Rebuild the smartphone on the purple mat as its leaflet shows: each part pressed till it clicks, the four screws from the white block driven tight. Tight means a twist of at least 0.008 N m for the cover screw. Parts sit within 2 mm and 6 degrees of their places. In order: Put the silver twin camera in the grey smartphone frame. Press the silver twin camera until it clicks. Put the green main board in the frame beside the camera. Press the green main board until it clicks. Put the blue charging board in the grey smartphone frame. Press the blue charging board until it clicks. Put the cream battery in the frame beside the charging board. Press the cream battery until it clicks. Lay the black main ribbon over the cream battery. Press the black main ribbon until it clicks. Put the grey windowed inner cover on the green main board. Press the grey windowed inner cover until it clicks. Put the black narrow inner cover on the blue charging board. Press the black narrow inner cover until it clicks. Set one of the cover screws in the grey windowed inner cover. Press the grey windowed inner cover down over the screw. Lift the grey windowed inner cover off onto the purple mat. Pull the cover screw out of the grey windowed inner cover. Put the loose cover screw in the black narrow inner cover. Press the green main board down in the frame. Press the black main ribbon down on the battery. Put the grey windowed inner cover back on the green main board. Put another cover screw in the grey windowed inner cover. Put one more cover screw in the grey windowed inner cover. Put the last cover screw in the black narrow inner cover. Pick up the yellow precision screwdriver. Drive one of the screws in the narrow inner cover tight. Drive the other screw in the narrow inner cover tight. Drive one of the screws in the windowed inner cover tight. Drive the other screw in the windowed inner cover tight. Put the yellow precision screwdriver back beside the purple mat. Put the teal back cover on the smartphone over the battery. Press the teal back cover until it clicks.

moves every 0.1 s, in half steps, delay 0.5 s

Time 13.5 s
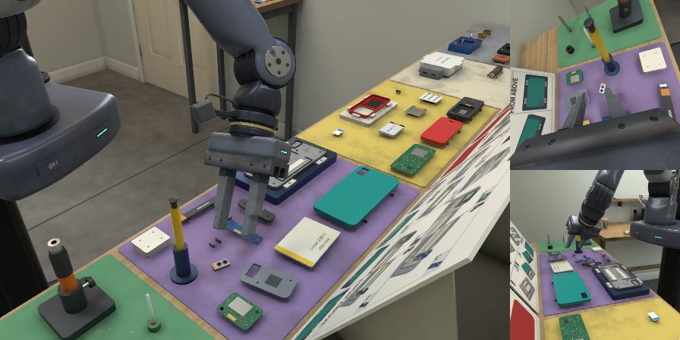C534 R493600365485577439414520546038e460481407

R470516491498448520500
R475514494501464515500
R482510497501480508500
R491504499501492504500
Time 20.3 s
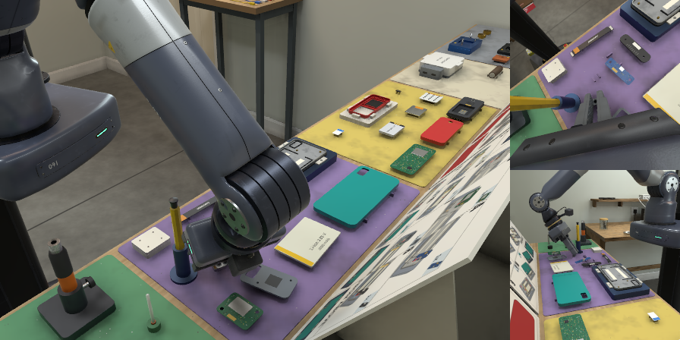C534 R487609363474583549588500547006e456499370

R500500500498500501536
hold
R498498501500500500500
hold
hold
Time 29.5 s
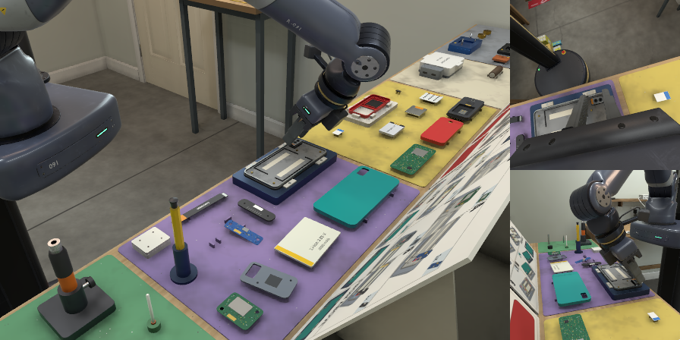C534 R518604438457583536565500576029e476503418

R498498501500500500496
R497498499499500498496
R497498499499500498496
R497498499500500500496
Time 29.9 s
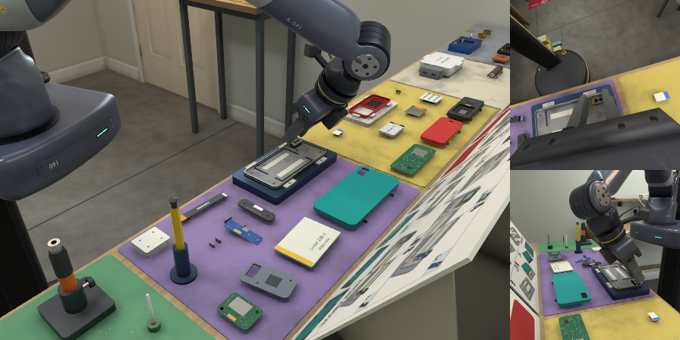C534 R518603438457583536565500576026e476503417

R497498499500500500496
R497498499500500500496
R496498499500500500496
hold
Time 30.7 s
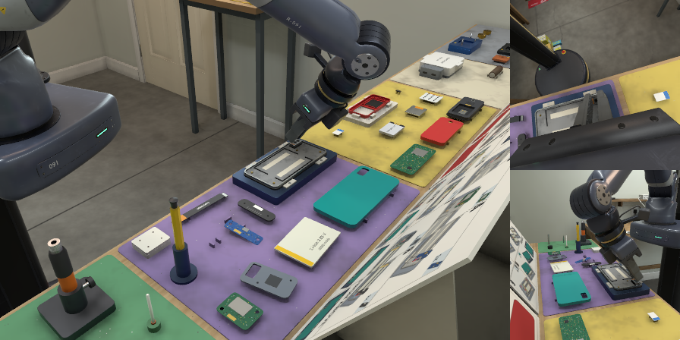C534 R518603438458583536565500576009e475502418

hold
R497500499
R497502499
R496504499
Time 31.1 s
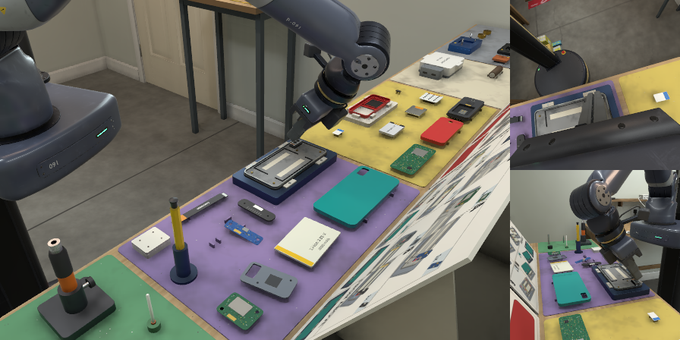C534 R518603438458583536565500576000e476502418

R496504499
hold
R497500499
R497500499
hold
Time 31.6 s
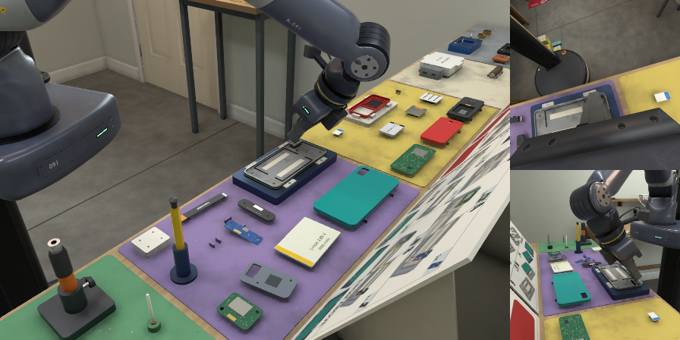C534 R518604438458583536565500576000e476503418

hold
R498502501
hold
hold
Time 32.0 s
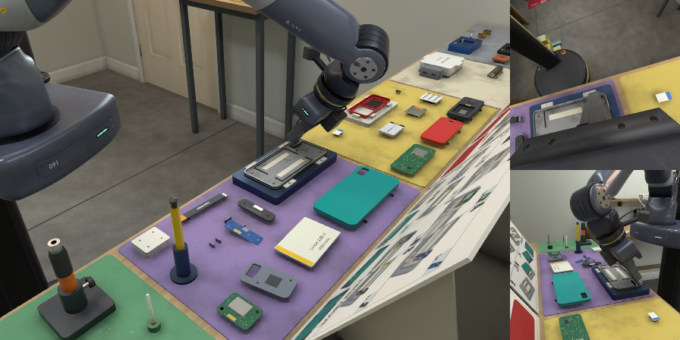C534 R517604438458583536565500576000e476503418

R497496499
R497492499
R499486492499504498500
R502484480499510498540
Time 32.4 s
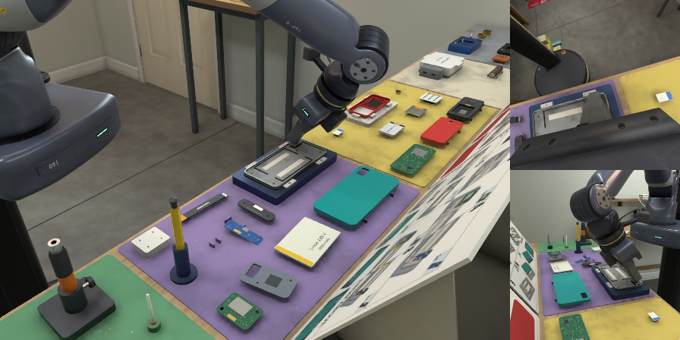C534 R517605438457583536565500576000e476503418

R506482454497522497540
R508482428495536497540
R505484406494544496540
R502488392494548496540
R496490387494548496537
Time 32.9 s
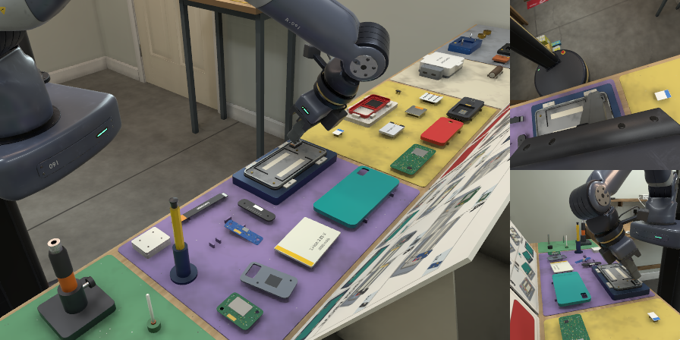C534 R518603437459583537566500575000e475502417

R490492387492548496500
R486494387492548496500
R481498386493546498500
R475500386494546500500
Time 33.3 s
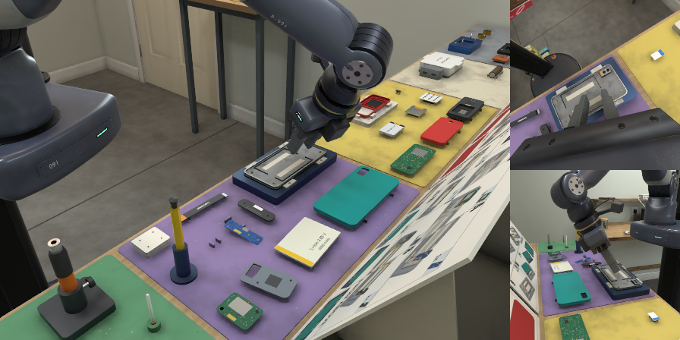C534 R520600420472586543585501553030e472497407

R469502388492546501500
R464502390492546501500
R460504393492546501500
R455508395492550501500
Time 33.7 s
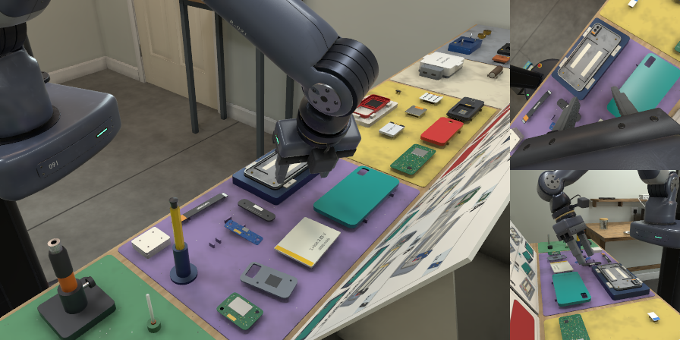C534 R518599395491588546598500519063e464492393

R450510399491552503500
R446512408491548503500
R451514421492544503500
R463512447495534504500
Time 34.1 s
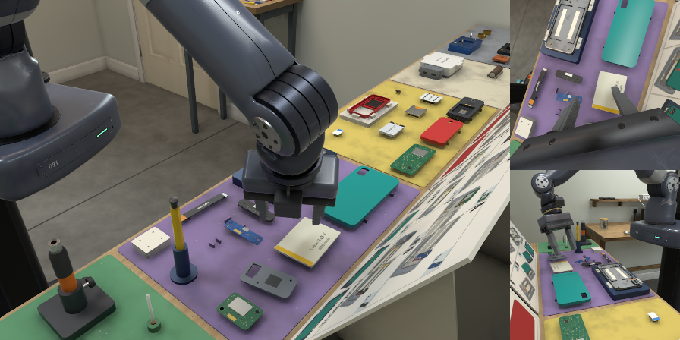C534 R512599370507591542599501483063e456489380

R478510471497520503500
R490506489498508501500
R495500497
hold
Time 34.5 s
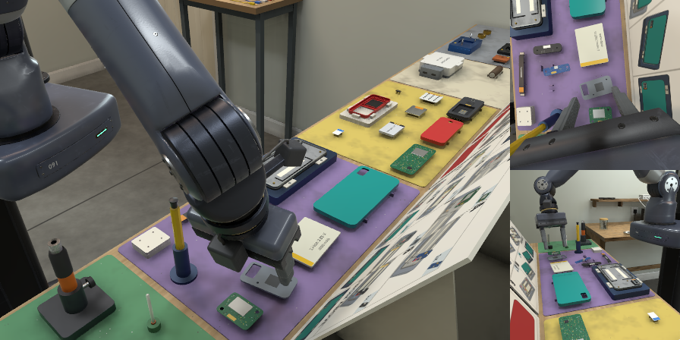C534 R501602349519593531585500448063e447487371

hold
hold
hold
hold
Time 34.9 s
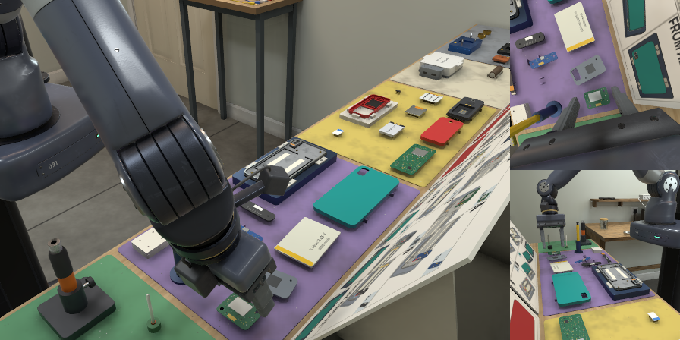C534 R497604343522594527577500437063e444487367

R501500504
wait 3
R498504501
R499510503
R501516504
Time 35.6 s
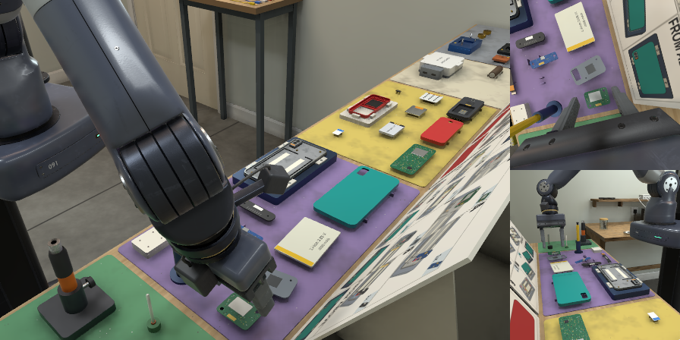C534 R497604343522594527578500437063e444487368

R501518504
R499518503
R498514501
R498508501
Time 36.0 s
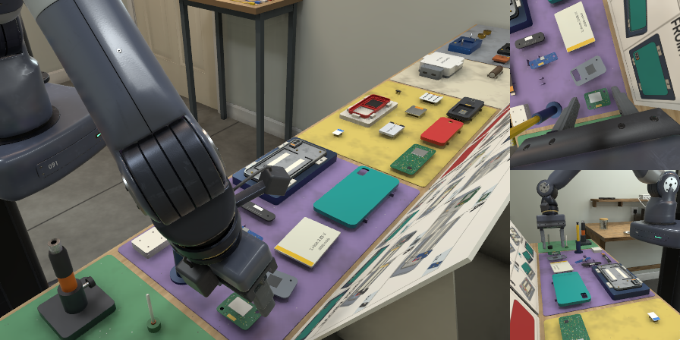C534 R497605343522594527578500437063e444487368

R498504501
hold
hold
R500498500500500500496
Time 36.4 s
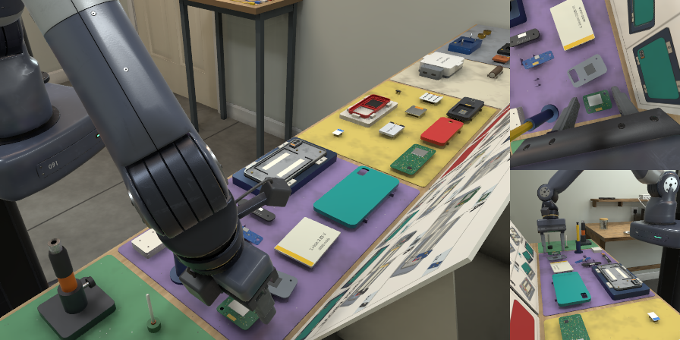C534 R497609344522594527578500437063e445490367

hold
R498500501500500500496
R498500501500500500496
R498498501
R499498503500500500496
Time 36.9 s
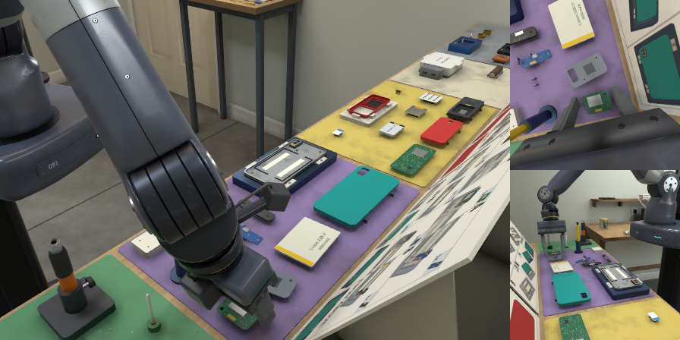C534 R497610344522594527578500437063e446490366

hold
R498498501499500498496
hold
R498498501500500500496
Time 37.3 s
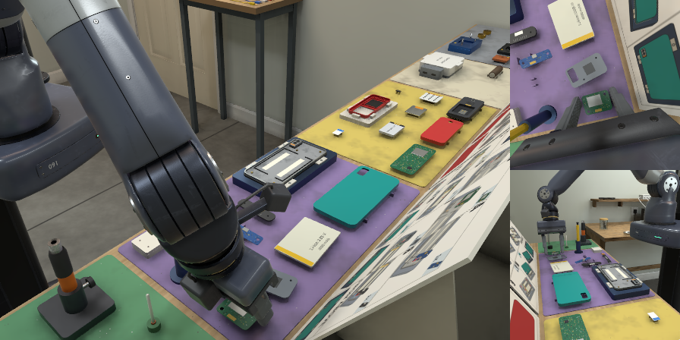C534 R498610344521594527578500437055e446491366

R498498501500500500505
hold
hold
hold
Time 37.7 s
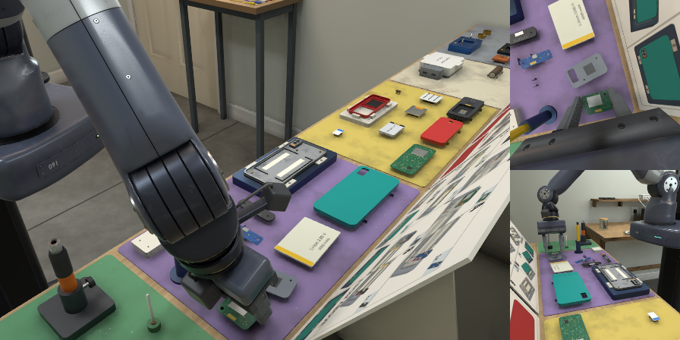C534 R498610344522594527578500437050e446490366

R501496502
R501492502
R498488501
R498486501
R504486507
R514488516
R528484535
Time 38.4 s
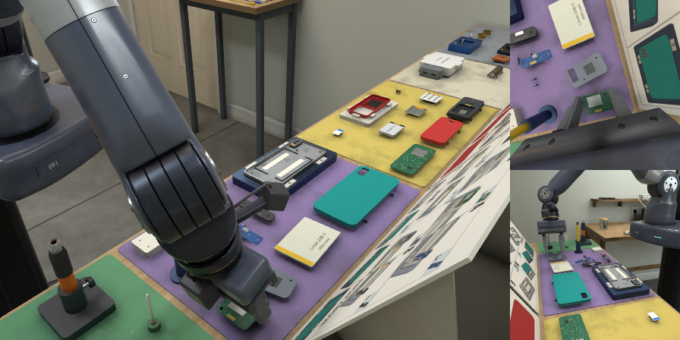C534 R498610344522594527578500437050e446490366

R544480555
R554480575
R556484587
R552486594500502500500
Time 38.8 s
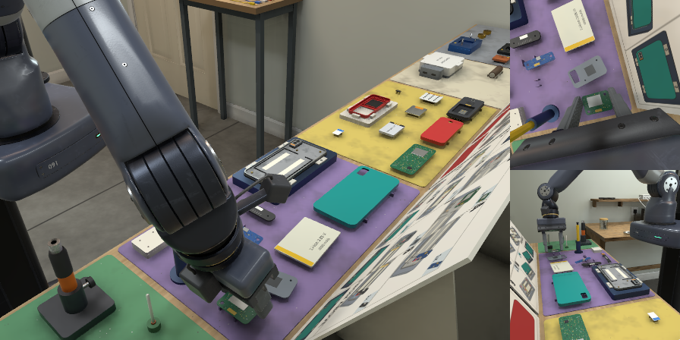C534 R498607344522594527578500437050e445489367

R549486598
R544488601
R539492599
R533492601
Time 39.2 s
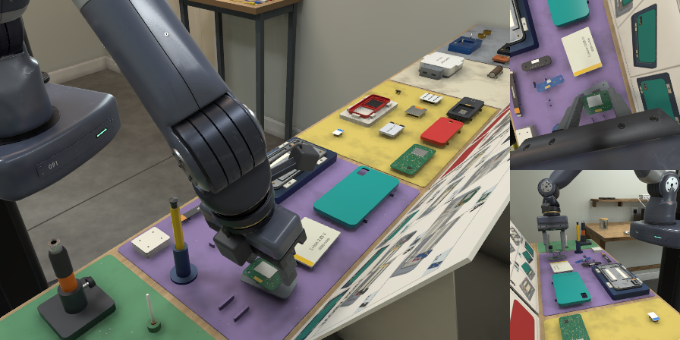C534 R507604356522594527578500437050e449486375

R528494604
R525498608
R520500605502502499500
R512500608
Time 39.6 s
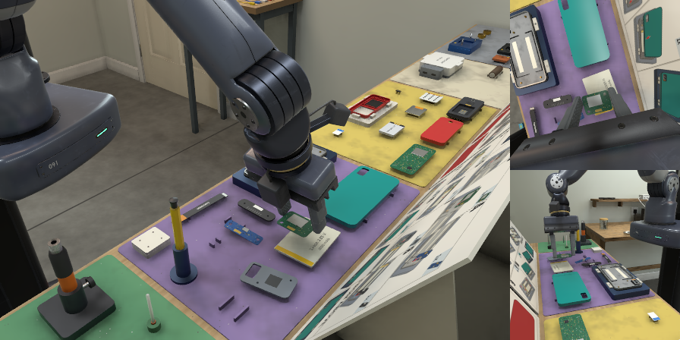C534 R518601377522594526577500436050e455483387

R505502606
R500506597
R497508585
R495506561
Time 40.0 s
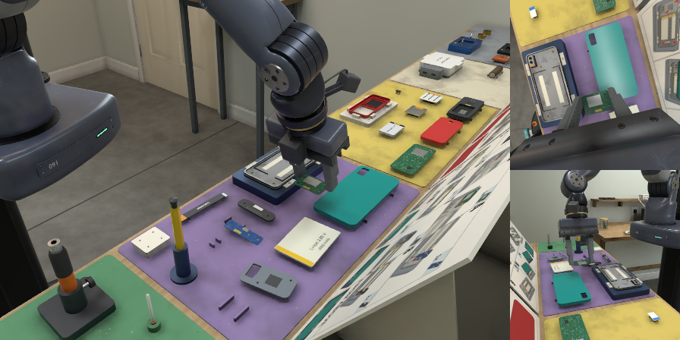C534 R525601400522594526577500436050e459482400

R495504535
R496502514
hold
hold
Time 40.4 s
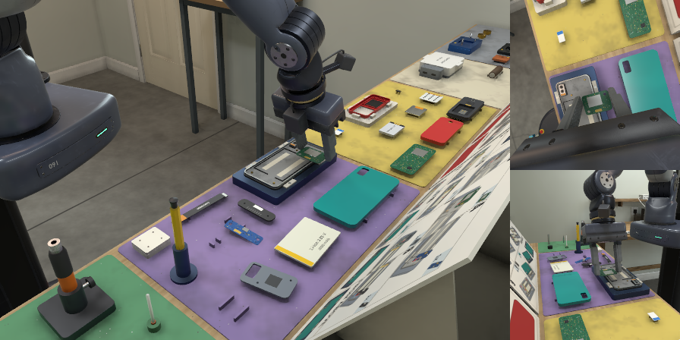C534 R527602424522594526576500436050e461481413

hold
hold
hold
hold
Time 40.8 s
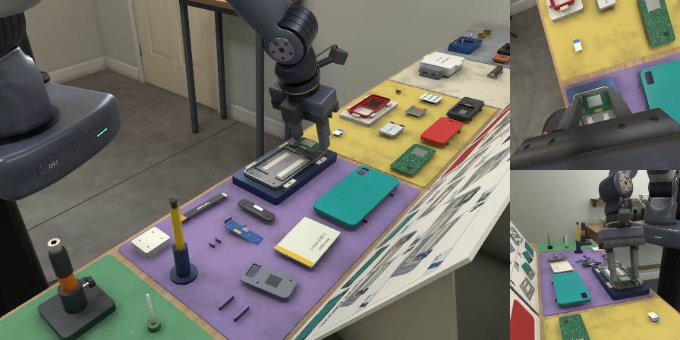C534 R526603433522594527576500435050e461481418

R497498497
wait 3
R500500500
R501502502
R501504502
R501506502
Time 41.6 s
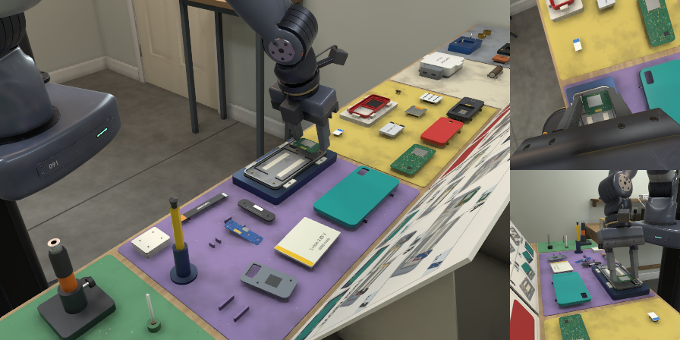C534 R526603433522594527576500436050e461481417

R498506501
hold
R497500499499500498500
hold
hold
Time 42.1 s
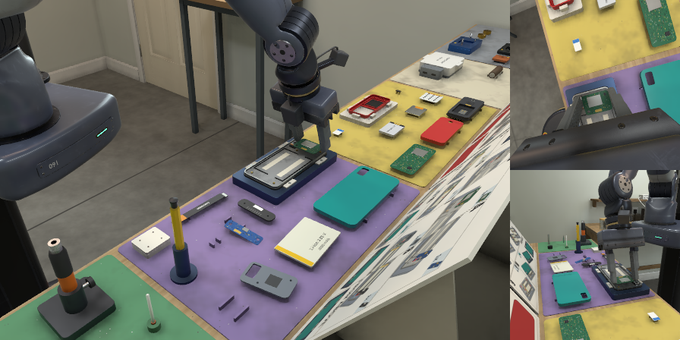C534 R527604433522594527576500436050e462482418

R498498501500500500515
R498498501500500500505
hold
hold
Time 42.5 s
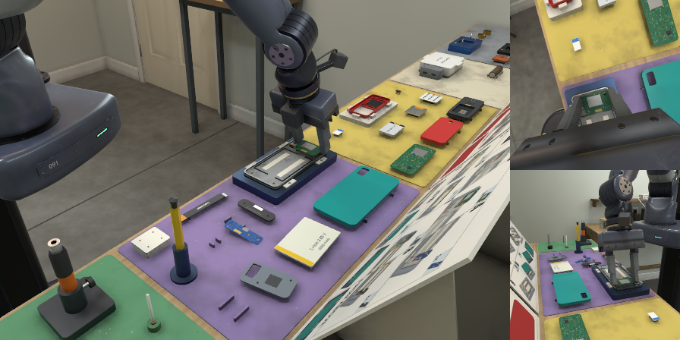C534 R527605433523594526576500436050e462483418

hold
R497496499
hold
R497496499
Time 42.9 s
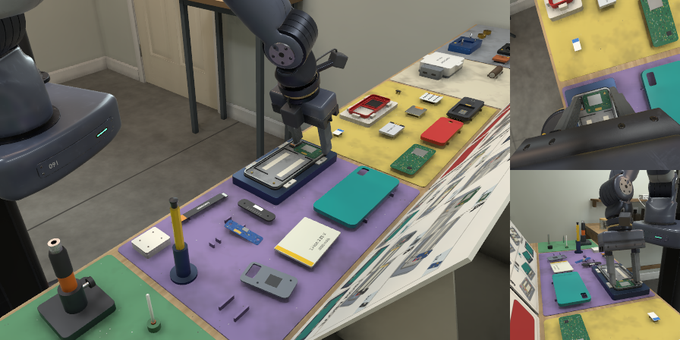C534 R527605433523594526576500436055e462483418

R497496499500500500496
hold
R499496498500500500496
R499498498500500500496
hold
R498498501500500500496
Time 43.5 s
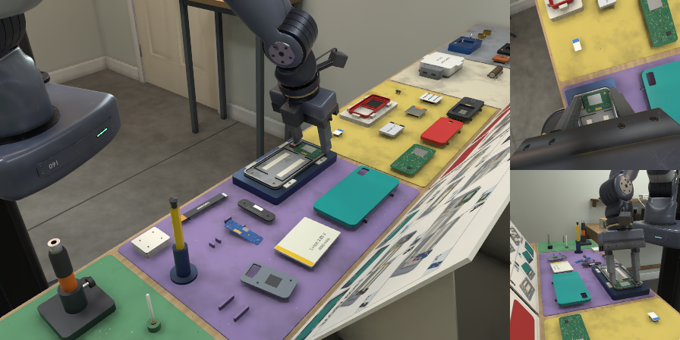C534 R527605433523594526576500436055e462482418

hold
R497498499502500499496
hold
R497498499500500500496
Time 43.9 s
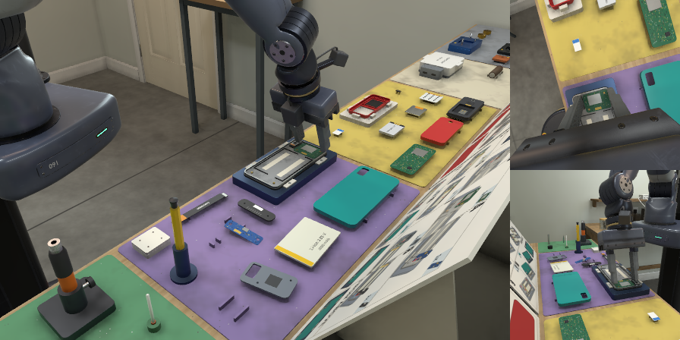C534 R527604433522594526576500436047e462482418

hold
R498498501500500500496
hold
R497500499500500500497
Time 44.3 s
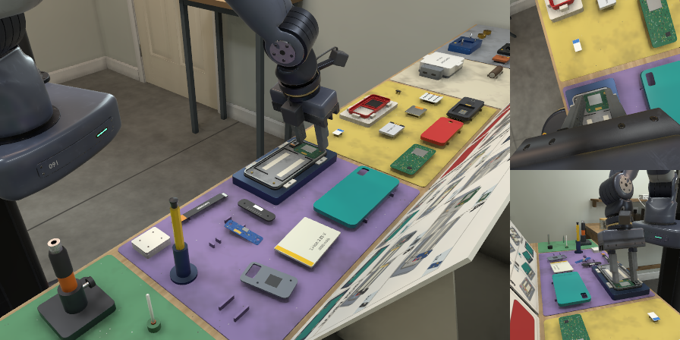C534 R527604433522594527576500436039e462482418

hold
hold
R497500497
R497502497
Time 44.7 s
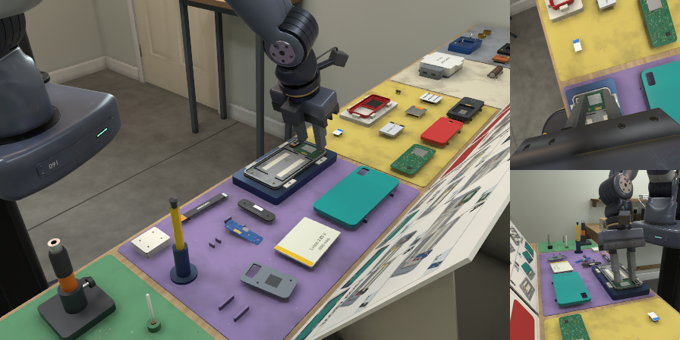C534 R527604433522594527576500436031e462482418

R497504497
R497504497
R497504499
R497502499
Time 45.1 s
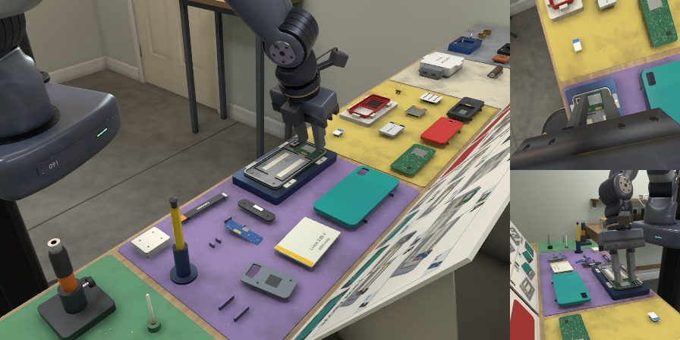C534 R527604433522594527577500436028e462482418

R497500499
R497500499
hold
hold
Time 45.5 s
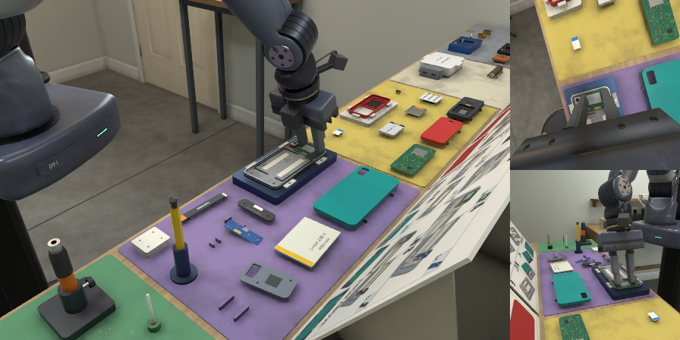C534 R526606433522594527576500436028e462483417

R498500501
R498502501
hold
hold
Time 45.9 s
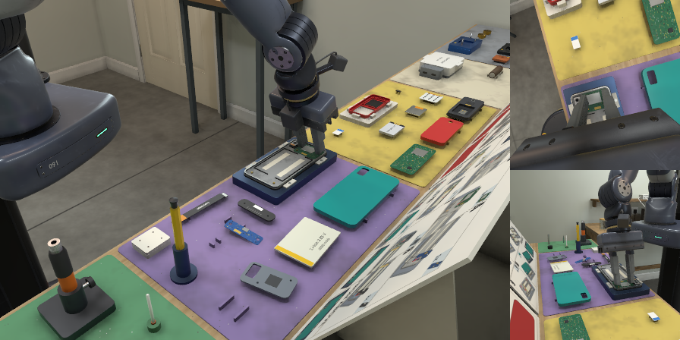C534 R526606433522594527576500436028e463483417

R497496499
R497492499
R497488497499496498500
R492488490501490497510
R484488476503478497500
R474488460505462496500
R464490442509446495500
R458494430511434496500
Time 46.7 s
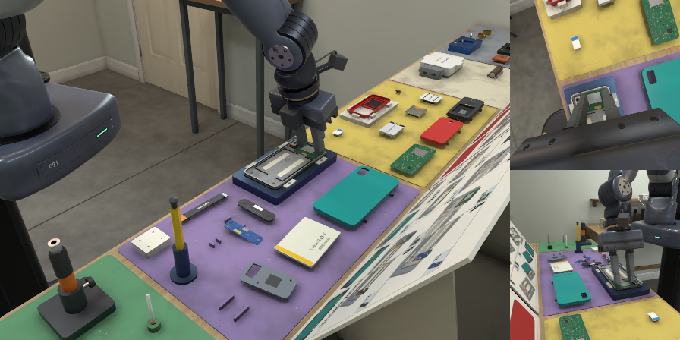C534 R526605433522594527577500436028e462483417

R450496418514426497500
R446496413515420499500
R445498411515418499500
R443500409515418501500
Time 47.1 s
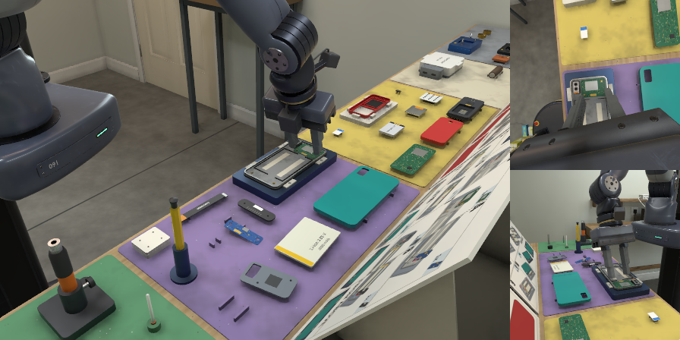C534 R522603426518592534589500455038e461481413

R442502408515416506500
R445502411513418508500
R450504420511424509500
R458506432507434508500
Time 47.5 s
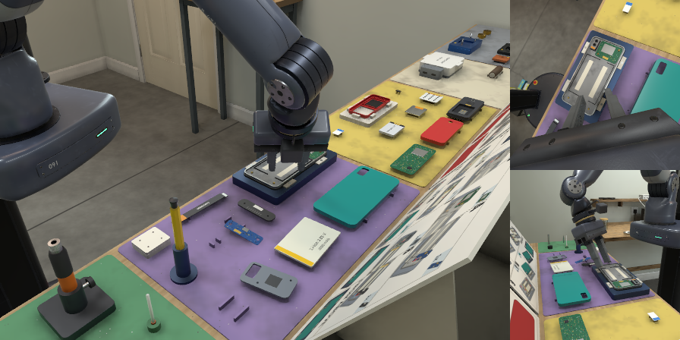C534 R512602408495588548599500510038e461485398

R470506453504454507500
R483506474502472506500
R492504488
R497502497498496501500
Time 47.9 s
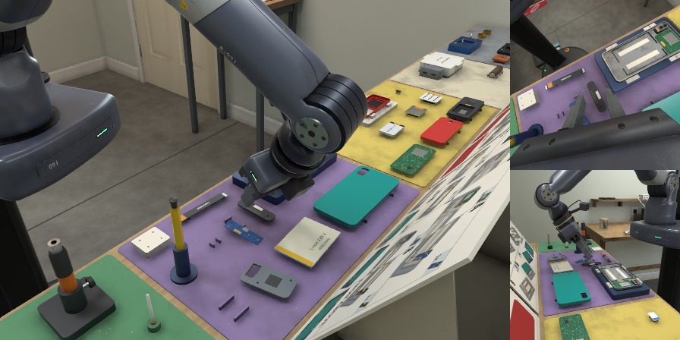C534 R500602388463581545575498566038e465496387

hold
hold
hold
hold
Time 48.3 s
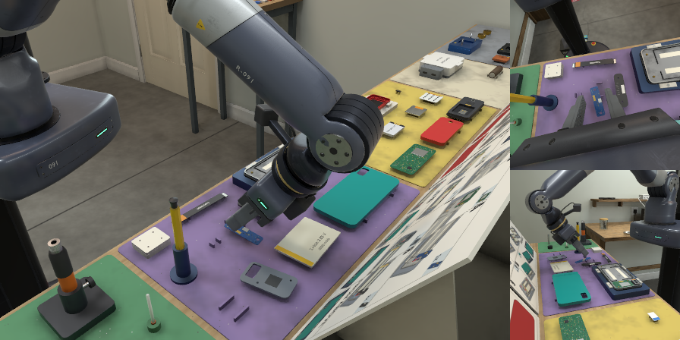C534 R495604379447578534552498586038e467502385

R500502500500500500496
R498508501
R498516501501502497496
R498520501501502497496
R498518501
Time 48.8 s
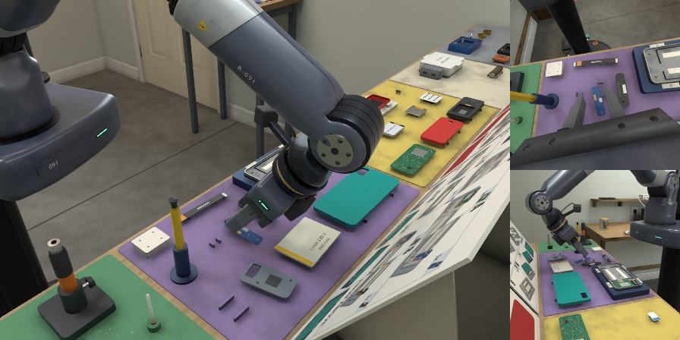C534 R494604378447578533551499586038e468502385

R498514501
R498510501
hold
hold
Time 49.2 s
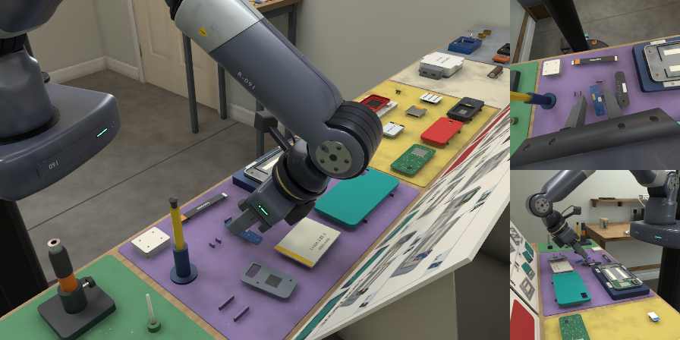C534 R495607378448578534552498586030e468503384

R499500498500500500496
hold
R498500501500500500496
hold
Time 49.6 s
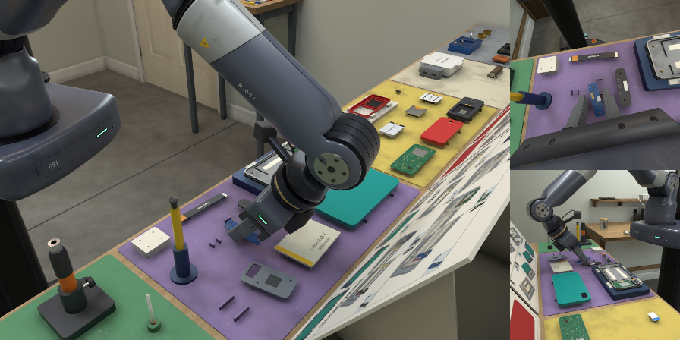C534 R495610379448578534552498586030e469506384

R498498501499500498496
hold
R498498501500500500496
hold
